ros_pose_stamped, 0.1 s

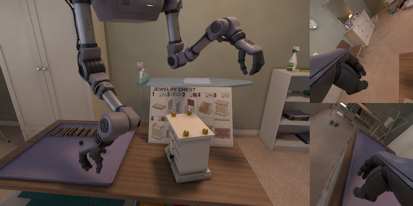R 219 -334 884, 0 0 -100, -89 -46 0, 30, tips 15 24 124, 23 70 125, 5 69 125, -11 40 66, -27 38 59. L 447 298 1189, 10 6 -99, -99 7 -10, 12, tips 15 -33 125, 22 -60 125, 5 -61 125, -12 -61 122, -31 -62 110. Base. Camera 770 -478 1329, -73 59 -35, 63 77 -2
right_pose: {position: {x: 0.2187, y: -0.3340, z: 0.8838}, orientation: {x: 0.853, y: -0.521, z: -0.001, w: 0.000}}
right_gripper: {position: 0.0303}
right_thumb: {thumb_x: 0.0149, thumb_y: 0.0242, thumb_z: 0.1244}
right_index: {index_x: 0.0225, index_y: 0.0696, index_z: 0.1252}
right_middle: {middle_x: 0.0050, middle_y: 0.0694, middle_z: 0.1254}
right_ring: {ring_x: -0.0113, ring_y: 0.0400, ring_z: 0.0658}
right_little: {little_x: -0.0270, little_y: 0.0376, little_z: 0.0592}
left_pose: {position: {x: 0.4470, y: 0.2976, z: 1.1893}, orientation: {x: -0.681, y: 0.730, z: -0.011, w: 0.058}}
left_gripper: {position: 0.0121}
left_thumb: {thumb_x: 0.0147, thumb_y: -0.0333, thumb_z: 0.1245}
left_index: {index_x: 0.0216, index_y: -0.0600, index_z: 0.1252}
left_middle: {middle_x: 0.0050, middle_y: -0.0607, middle_z: 0.1249}
left_ring: {ring_x: -0.0120, ring_y: -0.0608, ring_z: 0.1219}
left_little: {little_x: -0.0311, little_y: -0.0616, little_z: 0.1097}
base: {forward: 0.0000, left: 0.0000, turn_left: 0.000}

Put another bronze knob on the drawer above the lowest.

right_pose: {position: {x: 0.2183, y: -0.3331, z: 0.8838}, orientation: {x: 0.854, y: -0.521, z: 0.000, w: 0.000}}
right_gripper: {position: 0.0302}
right_thumb: {thumb_x: 0.0150, thumb_y: 0.0242, thumb_z: 0.1244}
right_index: {index_x: 0.0227, index_y: 0.0693, index_z: 0.1252}
right_middle: {middle_x: 0.0050, middle_y: 0.0686, middle_z: 0.1254}
right_ring: {ring_x: -0.0113, ring_y: 0.0401, ring_z: 0.0663}
right_little: {little_x: -0.0271, little_y: 0.0376, little_z: 0.0597}
left_pose: {position: {x: 0.4469, y: 0.2983, z: 1.1896}, orientation: {x: -0.680, y: 0.730, z: -0.012, w: 0.058}}
left_gripper: {position: 0.0123}
left_thumb: {thumb_x: 0.0148, thumb_y: -0.0334, thumb_z: 0.1245}
left_index: {index_x: 0.0212, index_y: -0.0601, index_z: 0.1252}
left_middle: {middle_x: 0.0050, middle_y: -0.0602, middle_z: 0.1248}
left_ring: {ring_x: -0.0115, ring_y: -0.0609, ring_z: 0.1219}
left_little: {little_x: -0.0313, little_y: -0.0616, little_z: 0.1097}
base: {forward: -0.0239, left: 0.0422, turn_left: -0.074}
